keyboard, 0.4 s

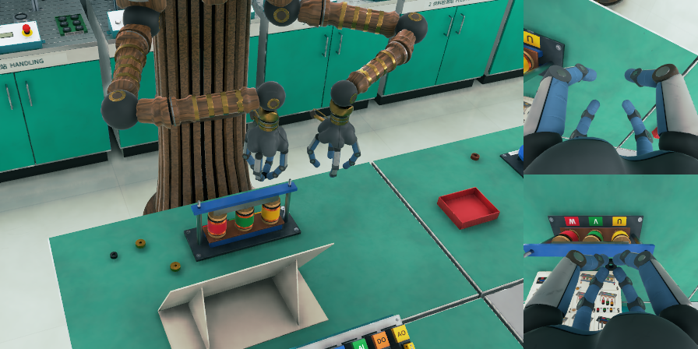R 76 1226 1429, -1 100 0, 92 1 -38, 18, tips 0 -19 178, 19 0 179, 0 19 178, -19 0 178. L 311 1310 1590, 0 100 0, 2 0 100, 75, tips 0 48 179, 48 0 179, 0 -47 179, -48 0 179. Base. Camera 1478, 4 65 76, 100 -6 0

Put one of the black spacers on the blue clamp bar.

R> d73 f20 w27 x15
